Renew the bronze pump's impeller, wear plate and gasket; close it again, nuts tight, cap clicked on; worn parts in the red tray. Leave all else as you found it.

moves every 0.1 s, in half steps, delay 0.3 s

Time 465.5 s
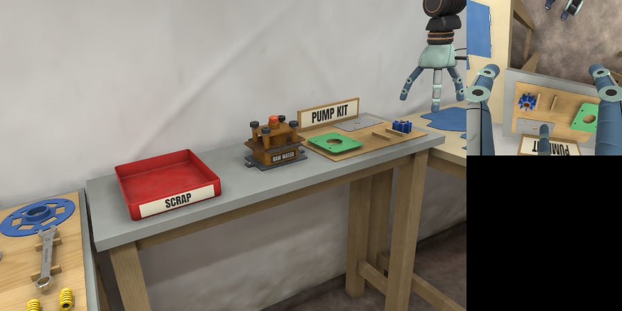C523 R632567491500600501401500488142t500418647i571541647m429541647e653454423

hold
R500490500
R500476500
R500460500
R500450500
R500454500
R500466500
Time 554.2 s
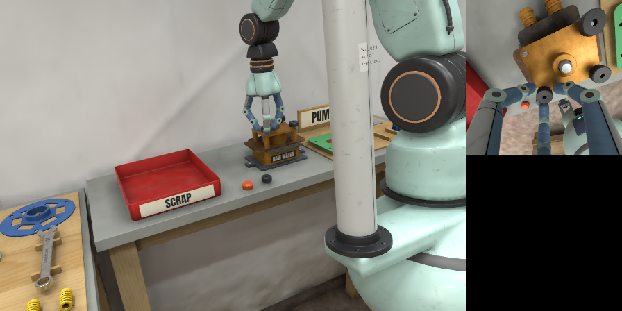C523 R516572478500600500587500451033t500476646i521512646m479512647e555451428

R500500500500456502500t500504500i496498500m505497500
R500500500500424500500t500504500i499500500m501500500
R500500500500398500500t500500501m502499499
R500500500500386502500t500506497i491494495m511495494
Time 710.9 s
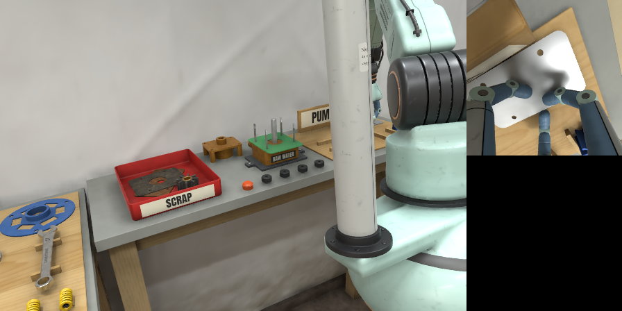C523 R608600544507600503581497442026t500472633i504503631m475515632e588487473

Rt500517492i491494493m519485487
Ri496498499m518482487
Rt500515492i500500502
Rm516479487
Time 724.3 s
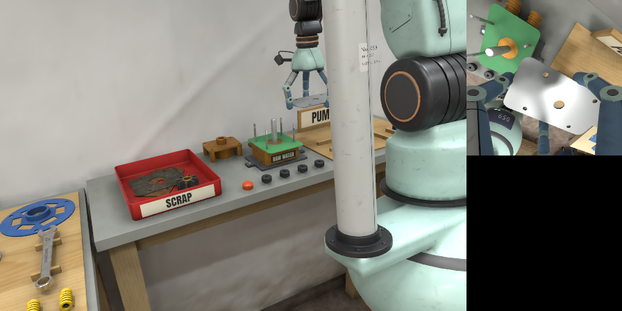C523 R546562498500600501592500539100t500442647i550528646m448528646e565450429

R421500473
R438510479
R459520485
R481528494
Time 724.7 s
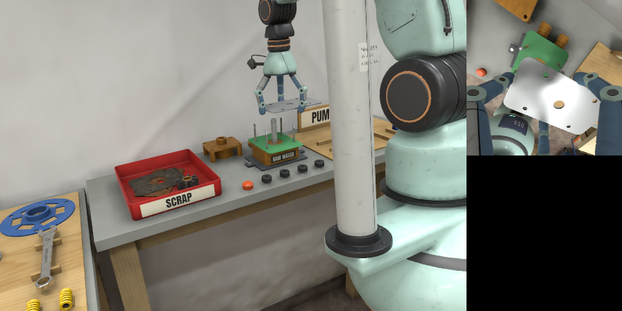C523 R526562491500600500592500540100t500442647i550528646m449529646e560450428

R494528497
hold
hold
R502498500
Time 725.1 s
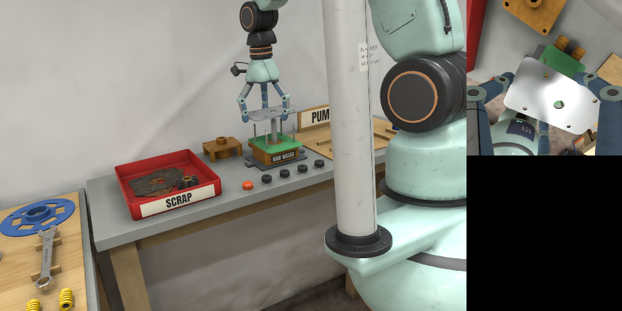C523 R516567488500600500592500540100t500442647i550528646m449529646e555452430

hold
hold
hold
R500500500
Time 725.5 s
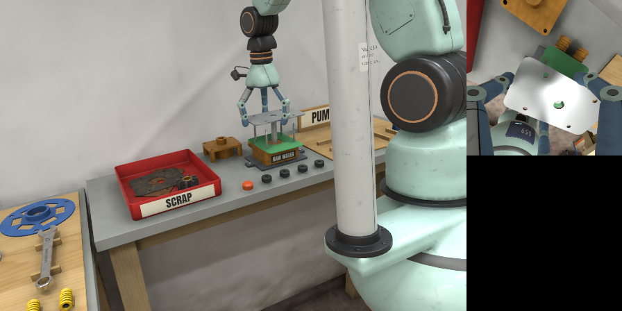C523 R516569488500600500592500540100t500442647i550528646m449529646e555453431

R500502500500502498500
R498504500
R498506500
R500508500
R502508500t500504500i489497500
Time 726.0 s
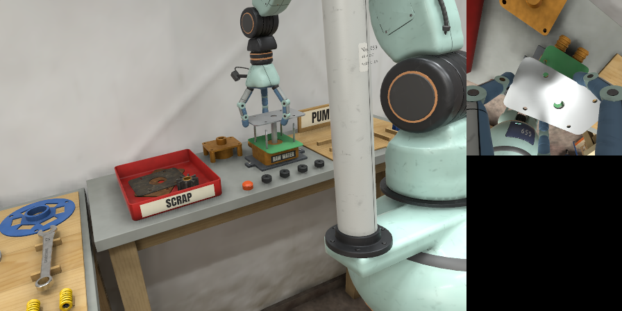C523 R516569488500600500592500539100t500442647i550528646m449529646e555453432

R500508500
R500508500
R500508500
R500508500
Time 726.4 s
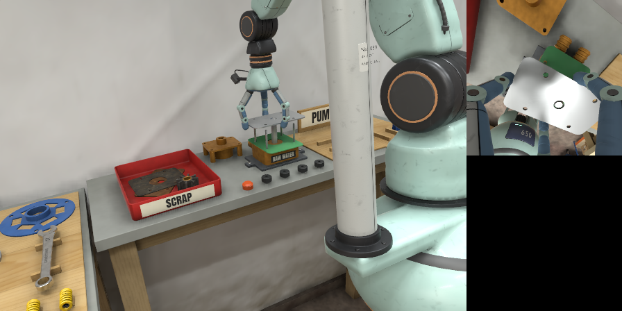C523 R516571488500600500592500539100t500442647i550528646m449529646e554454433

R500508500
R500508500
R500508500
R500508500
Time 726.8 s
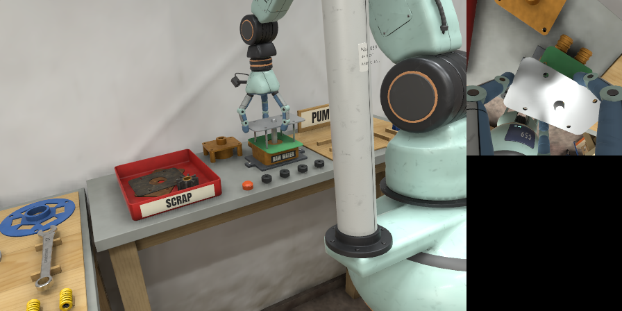C523 R516573488500600500592500539100t500442647i550529646m449529646e553454434

R500506500
hold
hold
R500510500
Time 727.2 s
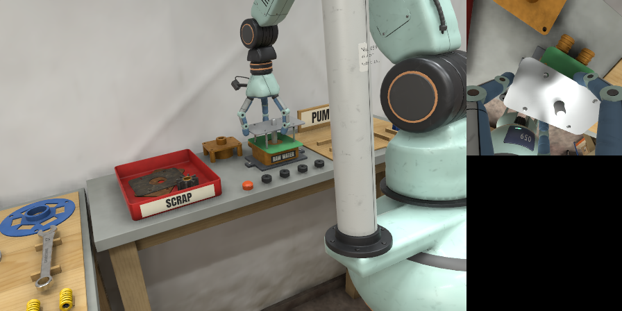C523 R516576488500600500592500539100t500442647i550529646m449529646e552455435

R500524500
R502532500
R502530500m512498501
R500524500t500501500i489498500
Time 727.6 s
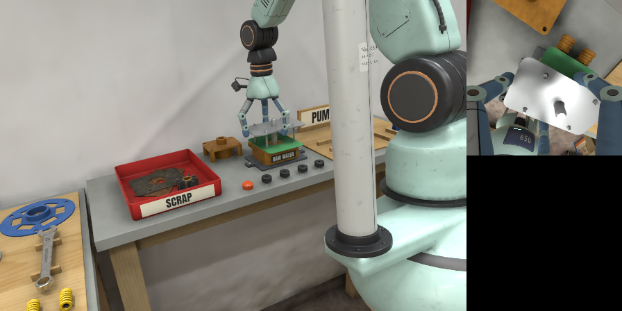C523 R516577488500600500592500539100t500442647i550529646m449529646e552456435

R500516500
R500508500
hold
Ri489499500
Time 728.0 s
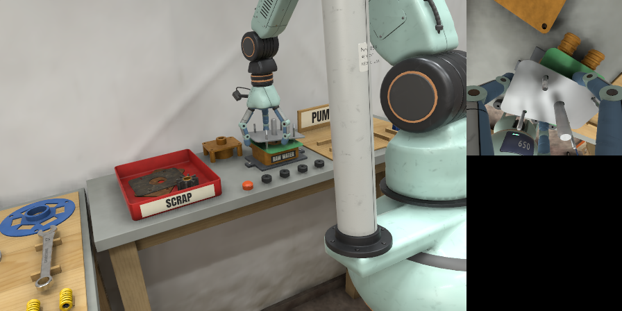C523 R516584488500600500592500539099t500444647i550528646m449529647e550458439

hold
R500498500
hold
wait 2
R500500500i491498500m510498500
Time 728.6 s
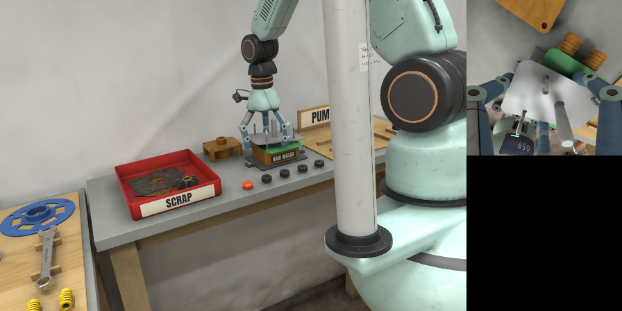C523 R516584488500600500592500539099t500444647i549528646m448529647e549459439

R500502500t500501500i496499500m504499500
Rt500499500i501500500m499500500
Rt500497500i502502500m498501500
Rt500495500i504503500m496503500
R502502500t500492500i508505500m494505500
Rt500493500i508506500m493505500
Ri508506500
Ri506505500m501500499
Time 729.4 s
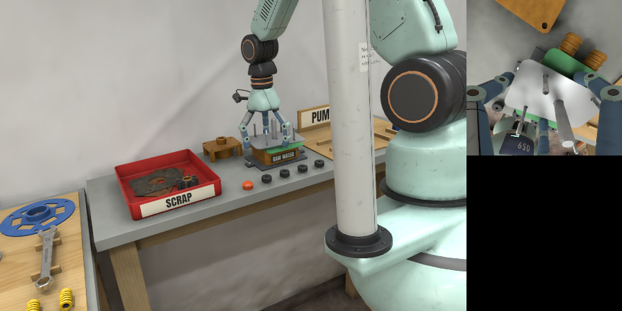C523 R516584488500600501592499539104t500441647i552529646m446530647e549459439

hold
hold
Ri500501500
R500500500i499499500
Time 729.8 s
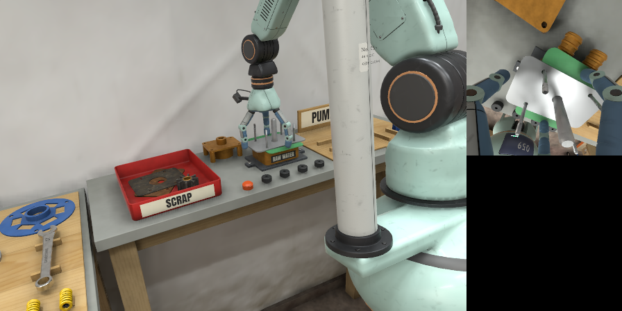C523 R516585488500600501592499539120t500434647i560535646m441534647e549459439

R500488500i498499500
R500472500i498498500
R500464500i498498500
R500470500i498498500
R498482500
R498494500
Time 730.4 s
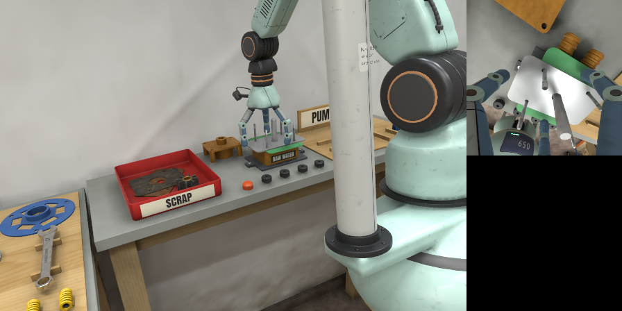C523 R516582488500600500592499539118t500434647i559535646m443533646e550457438

R500498500
hold
Rt500503500i496498500m504498500
R500484500t500511500i489494500m511493500
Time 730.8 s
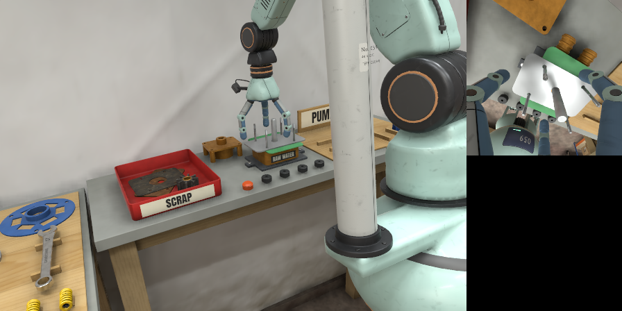C523 R516577488500600500592499539117t500434647i558533646m443533646e552456436

R500462500t500511500i489494500m511493500
R502444500500498500500t500509500i489494500m511493500
R506438503498494500500t500505500i489494500m511494500
R519454506498484500500t500504500i489494500m511494500
R537478512500470500500t500505500i489494500m511494500
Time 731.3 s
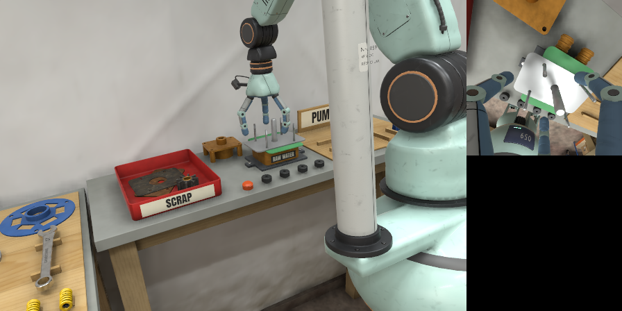C523 R516573488500600500592499539099t500442647i550529646m451528646e553454434

R559492517500452500500t500507500i496497500m504498500
R574498520500440502500t500511500i496498500m504498500
R578500523500438500500t500512500i497498500
R580500523500436500500t500502500i495497500m504497500
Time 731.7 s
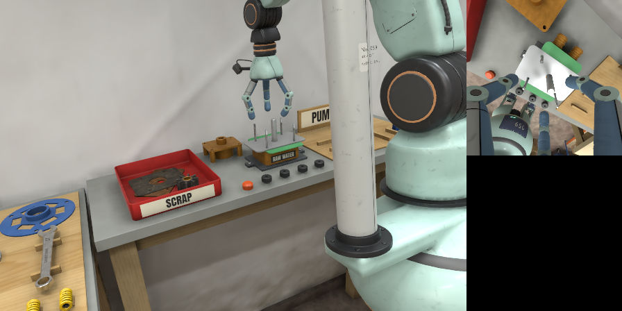C523 R520564489500600500586500550076t500448647i538522646m463521646e557451429

R580500523500434500500t500502500i498499500m502499500
R580500523500434500500t500503500i497498500m503498500
R578500523500436500500t500502500i501500500m500501500
R578500523500434500500t500502500i498499500m503499500
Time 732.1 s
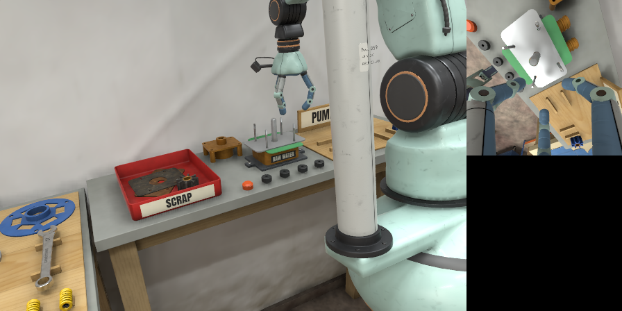C523 R537563494500600500555500583063t500459647i533519646m466519646e563450429

R580500523500434498500t500501500i501501500m499501500
R580500523502434498500
R578502521502434500500
R578502521500434500500
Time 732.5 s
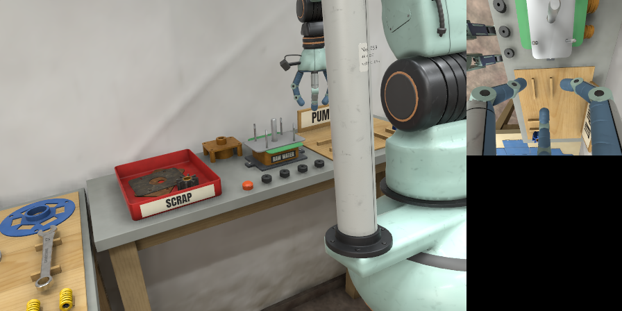C523 R554563499499600500509500600059t500461647i532518646m468519646e568450430

R578500523500436498500
R578500523500436498500
R580500523500434500500
R580500523500436500500
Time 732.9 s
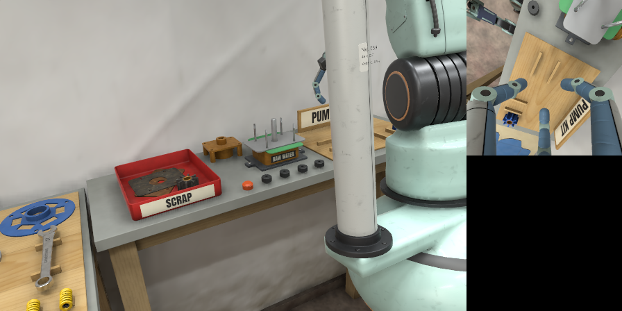C523 R572564504499600500460500592060t500462647i532519646m468519646e572451433

R580500523502434500500
R580502523502434500500
R580500523502434498500
R578500523500434498500
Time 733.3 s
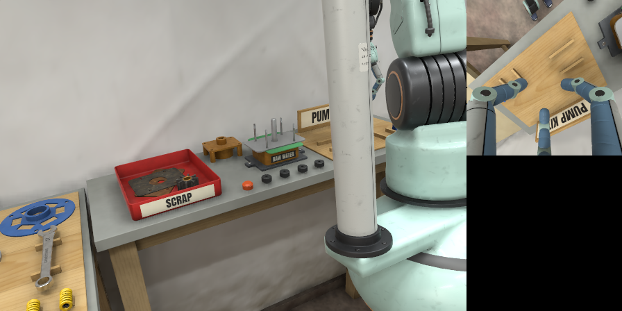C523 R590563509499600500422500563060t500462647i532519646m467519646e577453438

R578500523500434500500
R580502523502436500500
R576518521502440500500
R570536520500442498500
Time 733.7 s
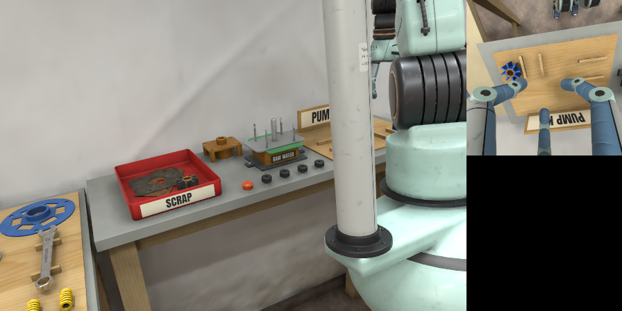C523 R607563514499600500402499518060t500462647i532519646m467519646e584456443

R553556516500456498500
R531572510502472500500
R514564504502488500500
R504544500
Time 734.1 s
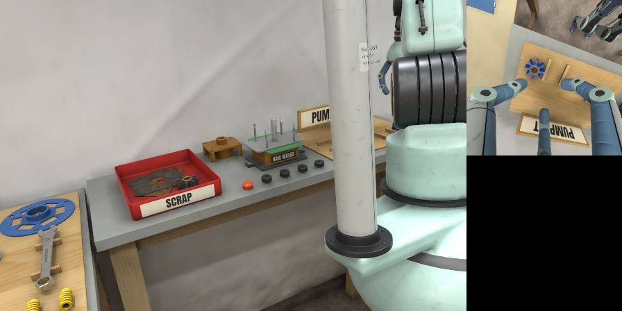C523 R624567518499600500404499472060t500462647i532519646m467519646e593462450

R500524500500500498500
hold
hold
hold
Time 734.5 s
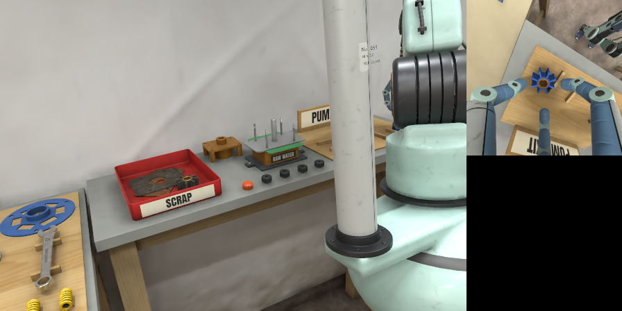C523 R628580520499600500408499460060t500462647i532519646m467519646e597468456

R506506501500510500500
R510514501500518498500
R508526503500514498500
R502538502
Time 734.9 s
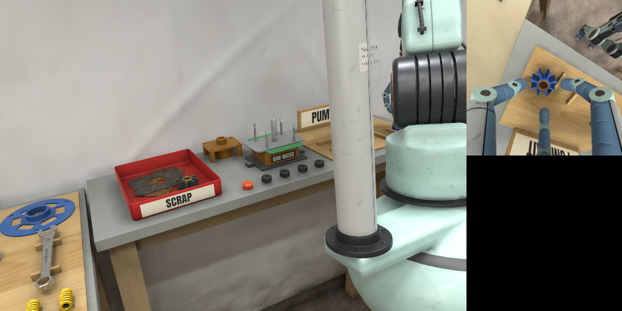C523 R628581520500600500408500460060t500462647i532519646m467519646e597469456

R500538500
R500534498
R500526500
R500520500
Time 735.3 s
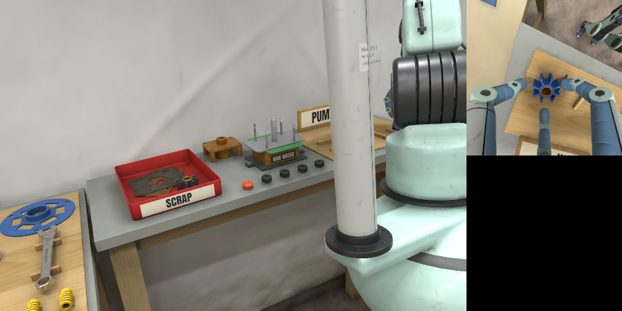C523 R630587520500600500405500469060t500462647i532519646m467519646e598471459

R500512500
hold
hold
hold
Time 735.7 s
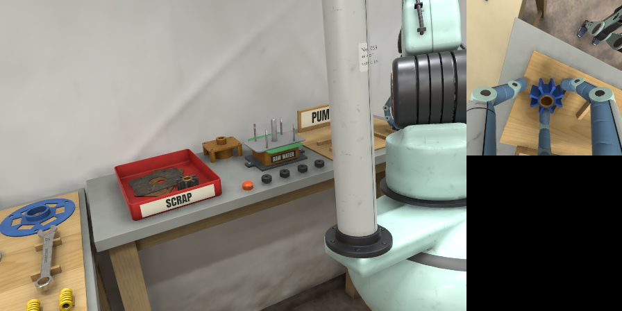C523 R630593520500600500405500469060t500462647i532519646m467520646e599474461

Rt500505500i496497500m504497500
hold
Rt500505500
Rt500505500i496498500m504497500
Rt500505500i496498500m504497500
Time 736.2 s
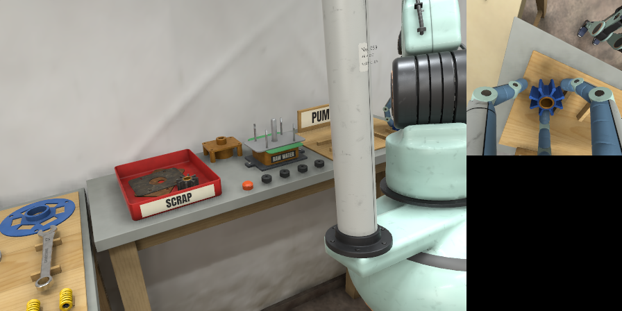C523 R630593520500600500405500469057t500464647i531518646m468519646e599474461

Rt500505500i496498500
Rt500505500i496498500m504498500
Rt500500499i496498500m504497500
Rt500499500i496498500m505497500
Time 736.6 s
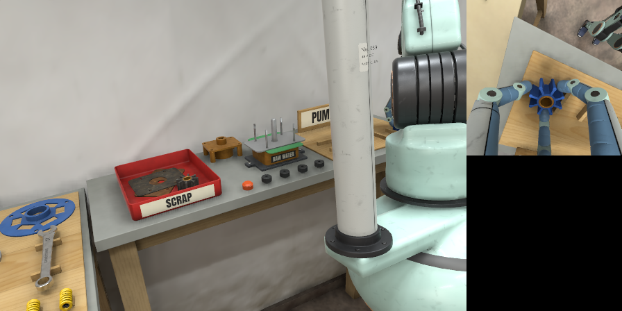C523 R630593520500600500405500469046t500470647i526515646m472516647e599474461

Ri501500500
Ri501501500m505497500
Ri502501500m506496500
Rm506496499
Rm507496499
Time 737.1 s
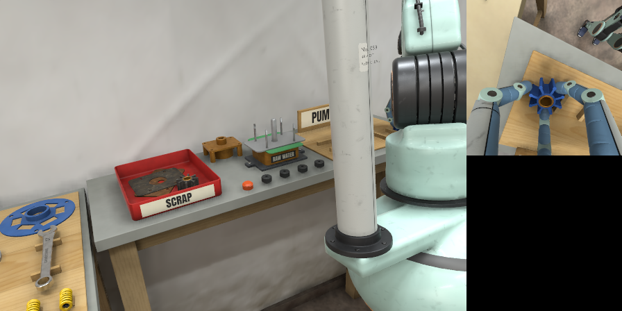C523 R629593520500600500405500469041t500469647i523513647m475515647e599474461

Rm507496499
Rm507496499
Rm507496499
Rm508495499
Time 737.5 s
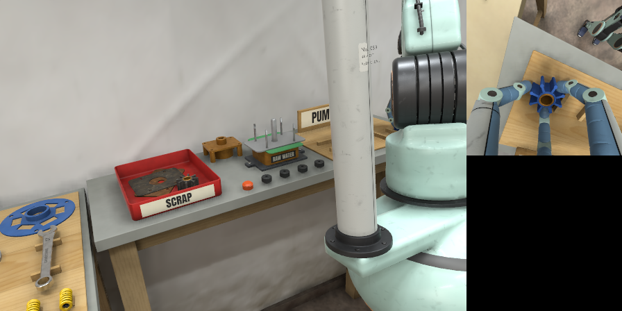C523 R630593520500600500405500469041t500469647i525514647m478513648e599474461

Rm508495498
Rm509495498
Rt500503499i497499499m505497497
Rt500508498i491496497m511495495
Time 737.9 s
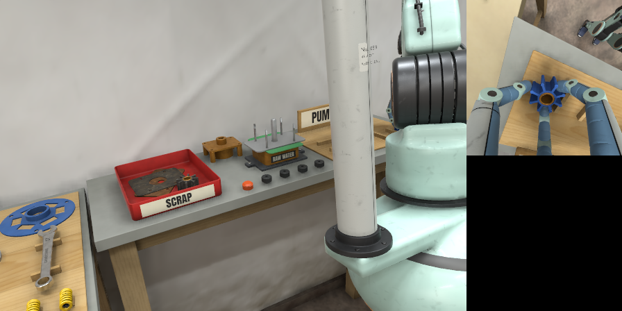C523 R629593520500600500405500469039t500469647i526514647m480512649e599474461

Rt500512496i484492494m516492491
Rt500513495i481490492m519491489
R500488500t500505498i486494495m513495493
R500468500t500504499i486495496m514495494
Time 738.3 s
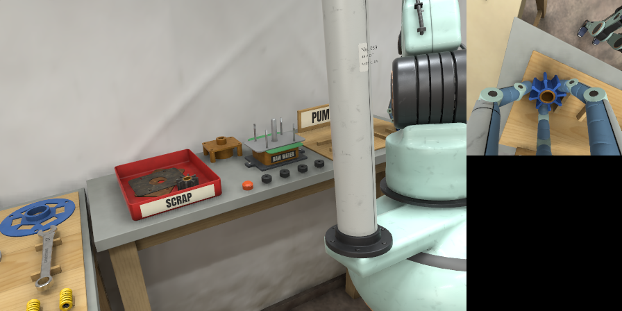C523 R630593520500600500405500469035t500472646i527514647m484507647e599474461

R498442500
R490416497i486496496m514496494
R478404496t500506498i484495494m516495492
R465406492t500507497i483494493m518494491
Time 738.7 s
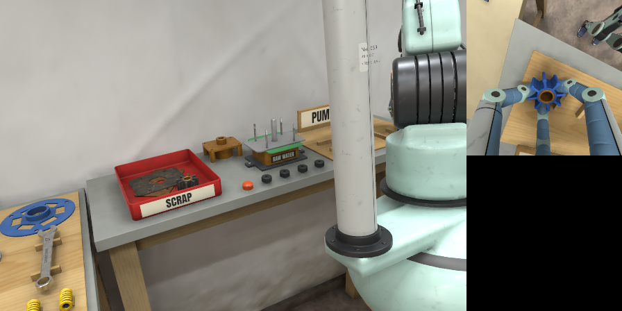C523 R630591520500600500405500469028t500477645i525511646m486505646e599473460

R449418486500498502500t500509497i481493492m519493490
R432430480
R418446477500498500500t500509497i480493492m520493490
R408462476500498500500
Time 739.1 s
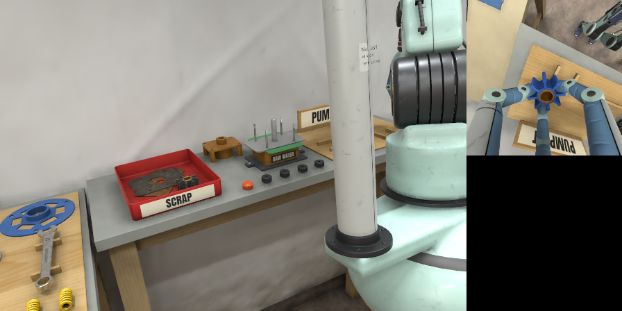C523 R625571519501600500405501469027t500477645i524511647m486505647e593464452

R404480473498498500500
R402492473498496502500m521493489
R402496475i480493492
R402498473500498502500
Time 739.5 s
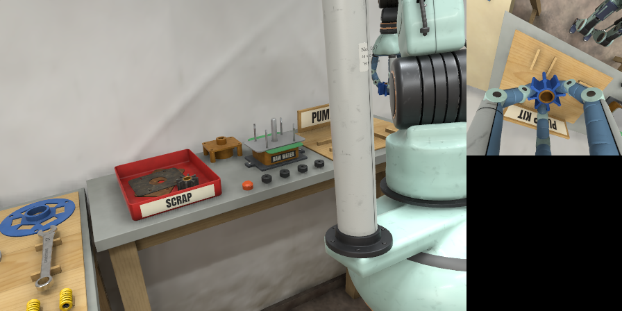C523 R608559514501600501405501467026t500478645i524511646m486505647e584455441

R400500473500498500500
R400500473
R402500473500498502500
R403500471498496502500
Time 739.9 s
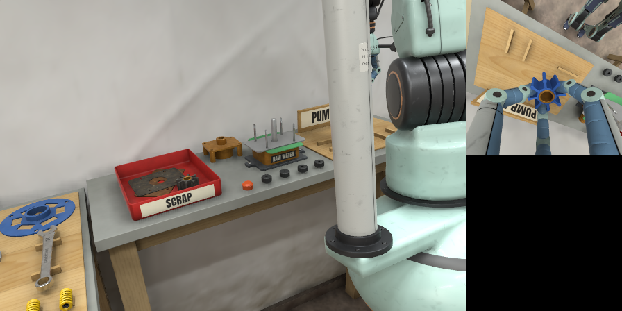C523 R586558508500600501406500465026t500478645i524511646m486505647e576451434

R402498473
R400500473500498502500
R402500473500496502500
R400500473
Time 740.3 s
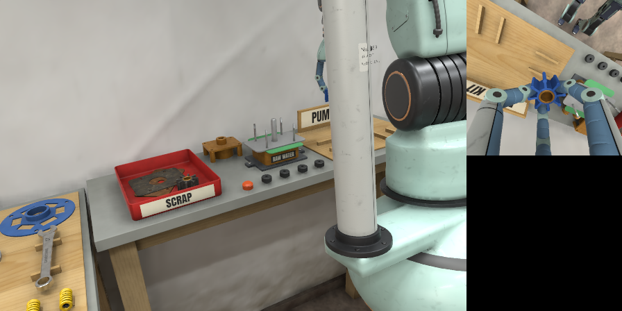C523 R565558502501600501407501464026t500478645i524511646m486505647e570449429

R404500475i479494492
R406500475500498500500
R418500479
R436504483500498502500
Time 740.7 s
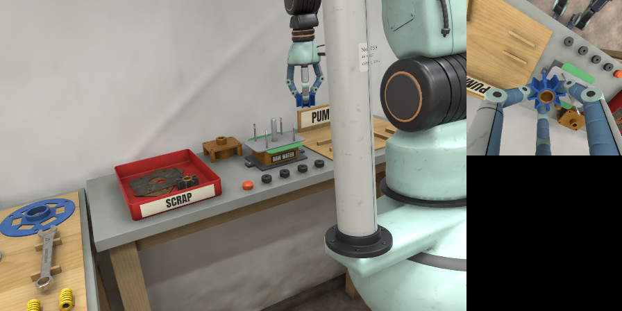C523 R543558496500600500408501462026t500478645i524511646m486505647e565449427

R459512489
R483522494
R496522500
R500512500
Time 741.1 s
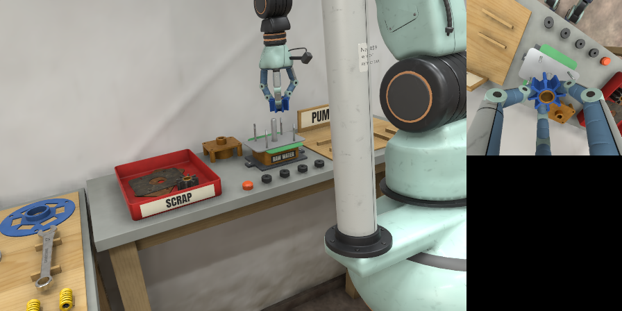C523 R525559491501600501408501461026t500479645i523512647m486505647e560450427

hold
hold
Ri479493491m522494489
R500500504
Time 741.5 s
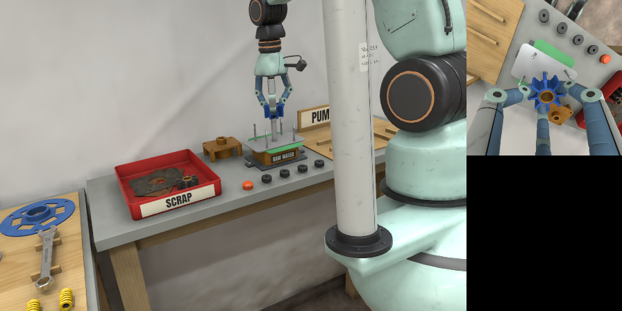C523 R522562491500600500408500460026t500479645i523512647m486505647e559451429

R497500508
R497502508
R500506504
R500508500
R500508500
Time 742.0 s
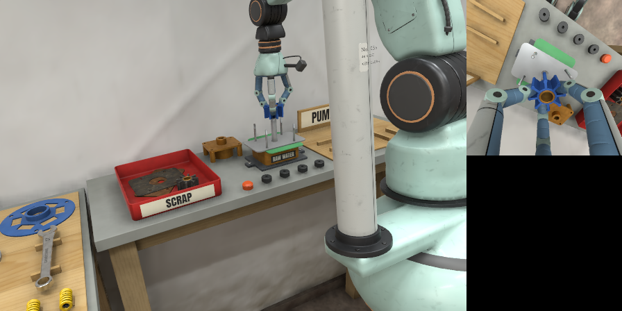C523 R522563491500600500408500460026t500479645i523512647m486505647e558451429

R500508500
R500508500
R500506500
hold
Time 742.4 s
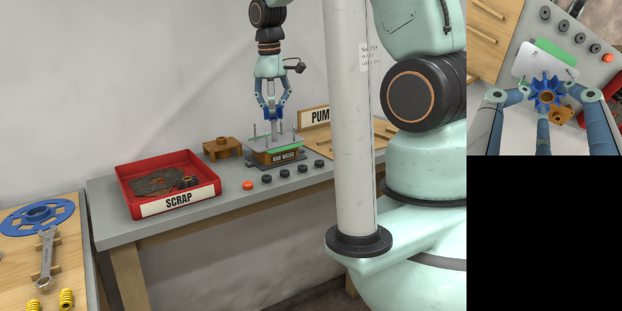C523 R522564492500600500408500460026t500479645i523512647m486505647e558452430

hold
R500514500
R500528500
R500534500
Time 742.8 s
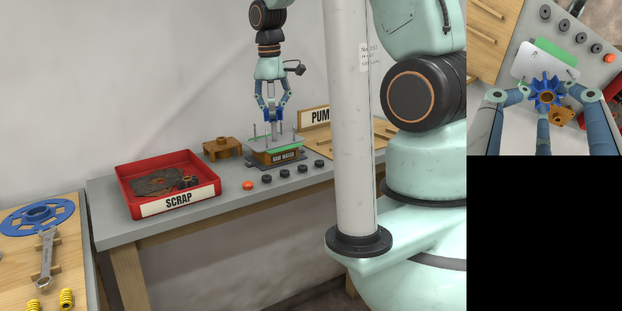C523 R522565492500600500408500460026t500479645i523512647m486505647e557452431

R502538500
R502540500
R502540500
R500536500t499507498m523494488
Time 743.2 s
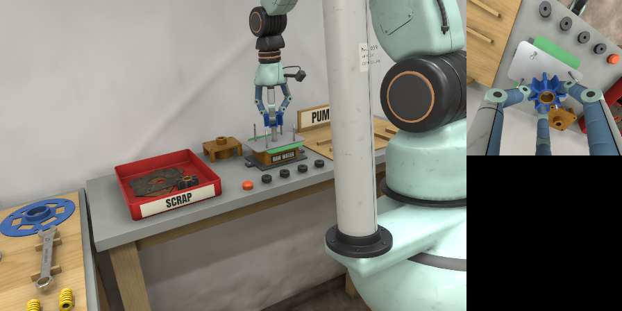C523 R522570492500600500408500460025t500479645i523512646m486505647e556453433

R500534500
R500528500
R500524500
R500522500
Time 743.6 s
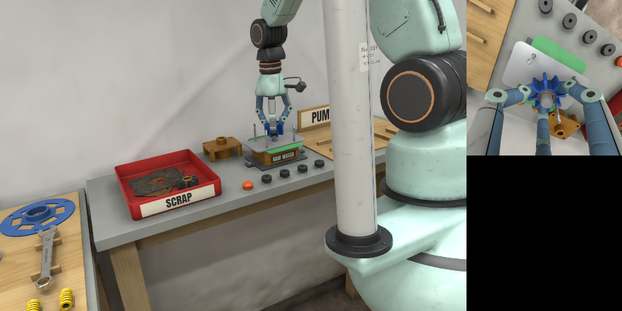C523 R522577492500600500408500460025t500479645i523512646m486505647e554455436

R500522500
hold
hold
R500500500
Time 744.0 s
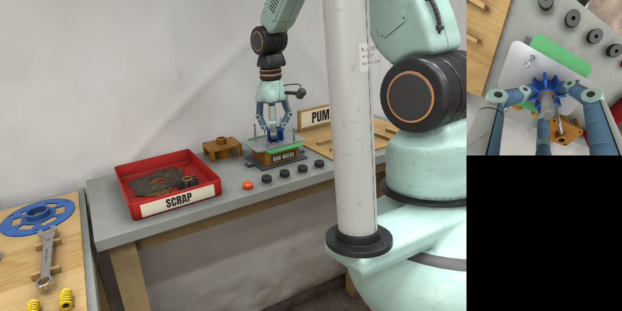C523 R522581492500600500408500460025t500479645i523512646m486505647e553457439

hold
hold
hold
Rt499506498i482493493m520495490
R500506500t500502499i492498498m509498497
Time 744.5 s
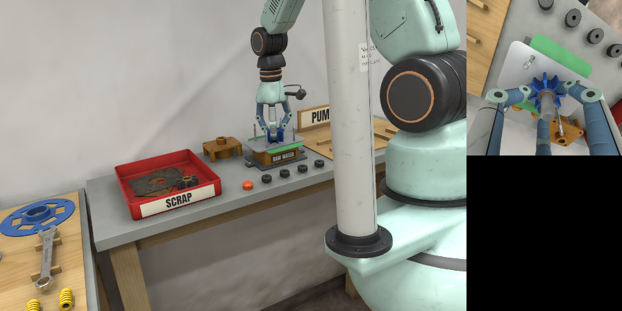C523 R522581492500600500408500460025t500479646i523512646m486505647e553457439

R500510500t500499500i501500500m499500500
Rt500497500i502501500m498501500
R500510500t500495500i504502500m496503500
Rt500485500i512508500m481513499
Rt500481500i515510500m478516499
Rt500487500i515511500m477518499
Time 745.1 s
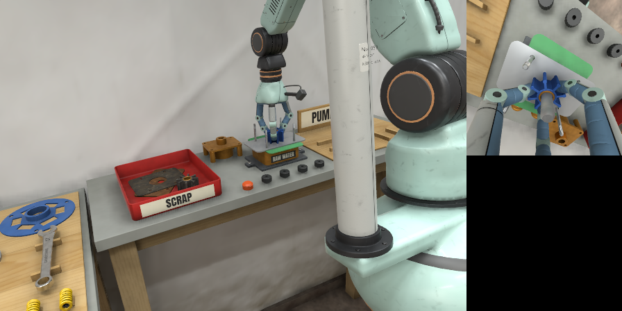C523 R522581492500600500408500460029t500477646i525512646m485505647e553457439

Rt500497500i503503500m489509499
Rt500503501i495498501m500501501
Ri493496500m505497501
Ri495497500
